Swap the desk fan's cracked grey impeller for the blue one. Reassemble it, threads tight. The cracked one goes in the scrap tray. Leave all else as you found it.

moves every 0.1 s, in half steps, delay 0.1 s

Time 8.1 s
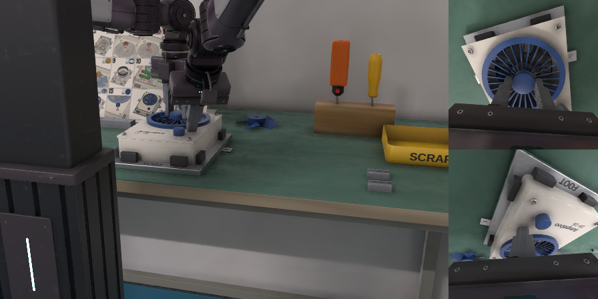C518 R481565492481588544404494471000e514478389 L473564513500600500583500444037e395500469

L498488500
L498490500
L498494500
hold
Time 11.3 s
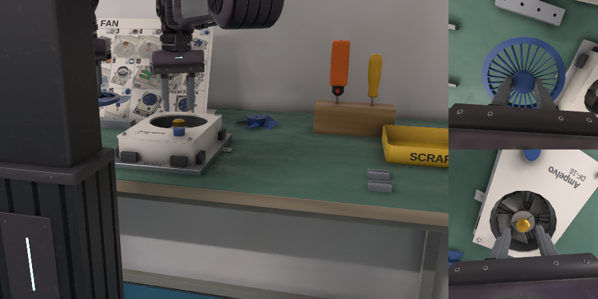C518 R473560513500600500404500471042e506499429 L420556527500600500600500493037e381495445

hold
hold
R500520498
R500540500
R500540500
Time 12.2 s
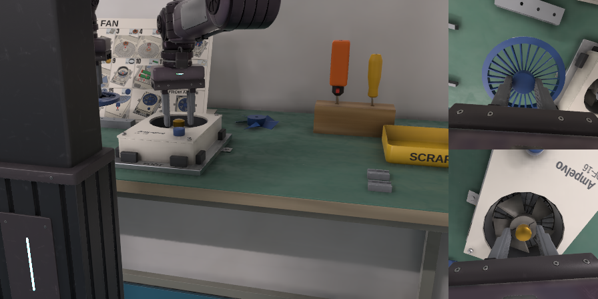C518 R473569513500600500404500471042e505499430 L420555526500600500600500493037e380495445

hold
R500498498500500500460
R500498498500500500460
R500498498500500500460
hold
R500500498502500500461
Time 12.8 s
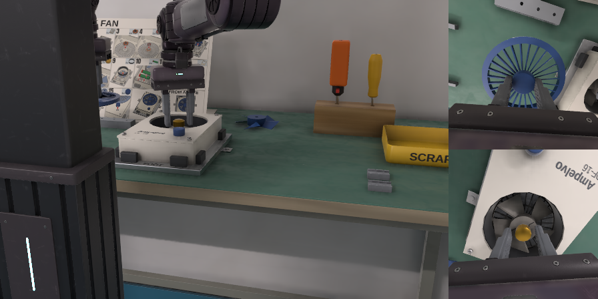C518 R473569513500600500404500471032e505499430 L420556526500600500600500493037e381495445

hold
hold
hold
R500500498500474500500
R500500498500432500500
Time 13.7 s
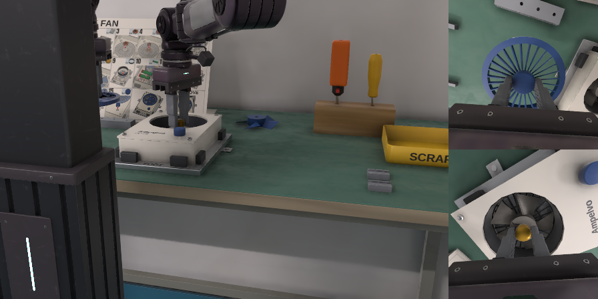C518 R473569513500600500441500419025e507499431 L420555526500600500600500493037e381495445

R500500498500394500500
R500500498500396500500
R500500498500396500500
R500500498500394500500
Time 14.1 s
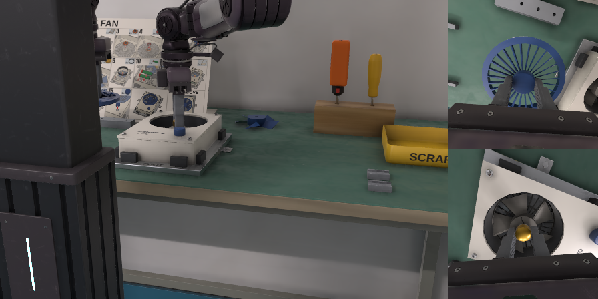C518 R473569513500600500529500404025e510499435 L420555526500600500600500493037e380495445

R500500500500394500500
R500500500500394500500
R500500498500396500500
R500500500500396500500
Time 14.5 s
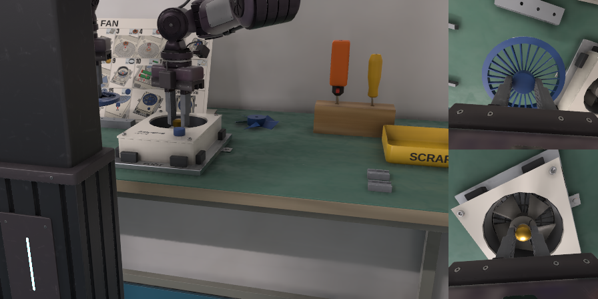C518 R473569513500600500590500456025e514498443 L420555526500600500600500493037e380495445

R500500500500394500500e536488547
R500500500500396500500
R502500498500420500511
R502500498500462500500
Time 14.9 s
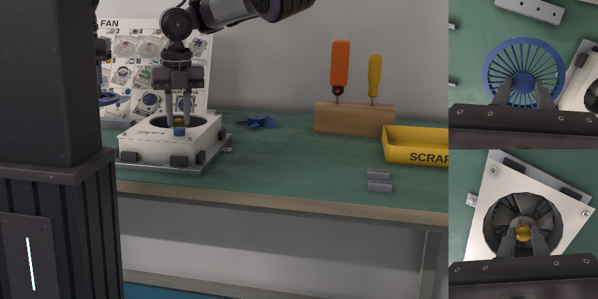C518 R473569513500600500595500532025e521496453 L420555526500600500600500493037e380495445

hold
hold
hold
hold
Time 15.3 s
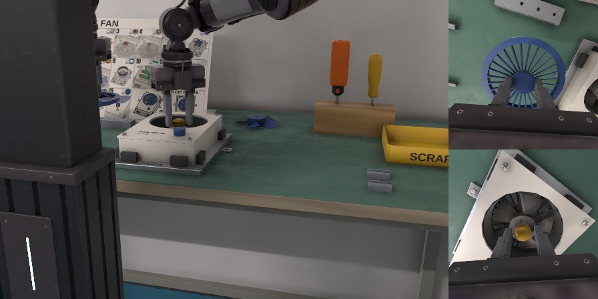C518 R473569513500600500591500541036e524495455 L420555526500600500600500493037e380495445

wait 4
R500498500
hold
hold
hold
R498498498500546500500
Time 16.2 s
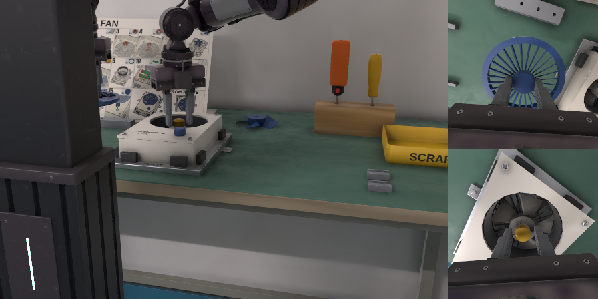C518 R473569513500600500592500540036e524495456 L420555526500600500600500493037e380495445

R498498498500592500500e461518457
R498500496500608500500
R500500496500608500500
R502500498500608498500
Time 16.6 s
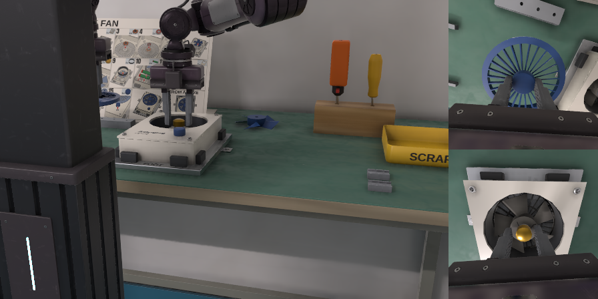C518 R473569513499600499597500475036e517497448 L420555526500600500600500493037e380495445

R502500500500608498500
R500498500502608500500
R500498498502606498500
R500498498500606498500
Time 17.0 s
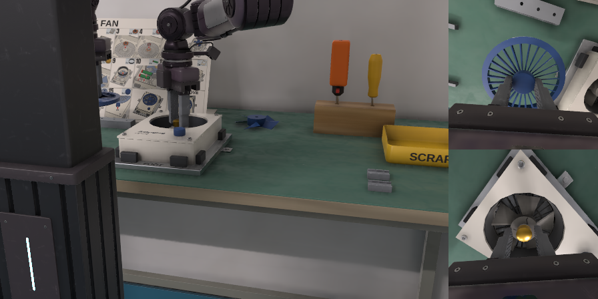C518 R473569513500600500547500412036e511499439 L420556527500600500600500493037e380495445

R500500498500606500500
R500500498502606500500
R500498498502606500500
R500498498500608500500
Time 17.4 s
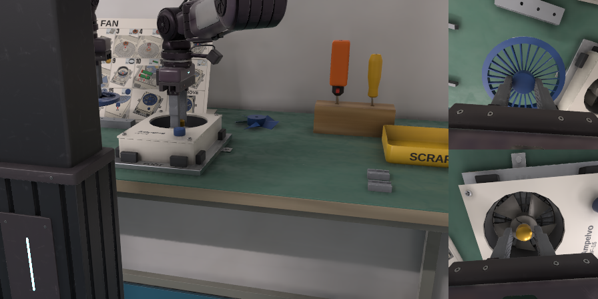C518 R473569513499600500467500406036e508499433 L420555526500600500600500493037e380495445

R500500498500608500500
R500500498500606498500
R500498500500608498500
R500498500502608500500
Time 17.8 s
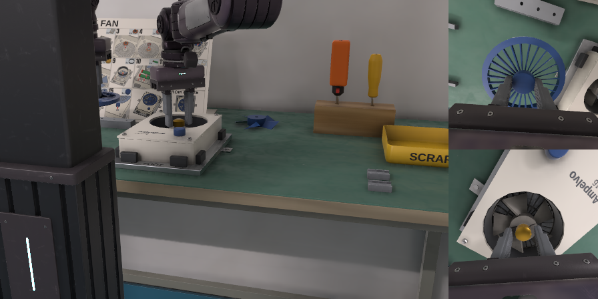C518 R473569513500600500408500461036e506499430 L420555526500600500600500493037e381495445

R500500498502606500500
R502500498500606500500
R500500498500608500500
R500498498500608500500
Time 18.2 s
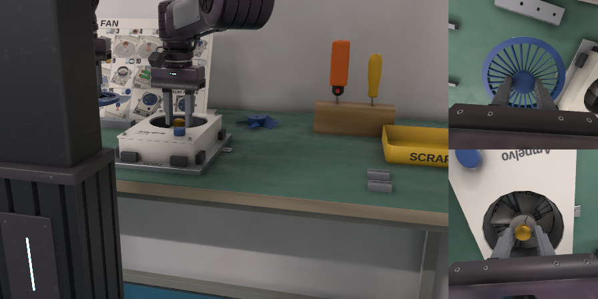C518 R473569513499600500409499542036e503499430 L420555526500600500600500493037e381495445

R500498498500608498500
R500500498500606498500
R502500498500606500500
R500498498500608500500
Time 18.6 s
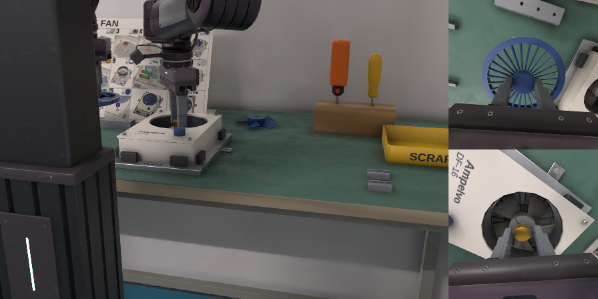C518 R473569513500600500470500595036e498499432 L420556526500600500600500493037e381495445

R500498498500608500500
R502500498500608500500
R500500498500600498500e463496513
R500498498500560498500
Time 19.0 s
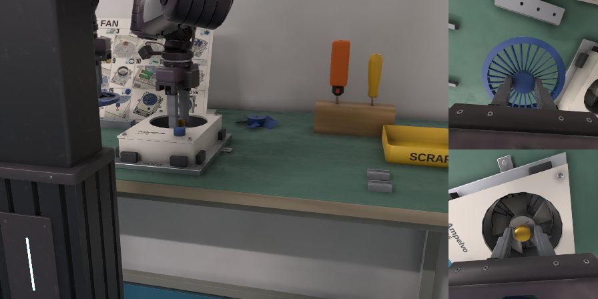C518 R473569513499600500542500591036e488498434 L420556526500600500600500493037e380495445

hold
R502500498500502500500
R502500498500500500463
hold
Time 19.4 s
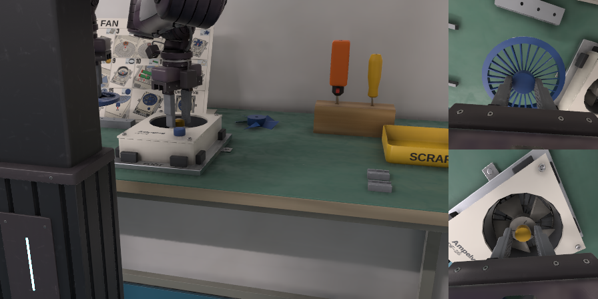C518 R473569513500600500565500576036e486498435 L420556526500600500600500493037e380495445

hold
hold
hold
hold
R502500498500492500500
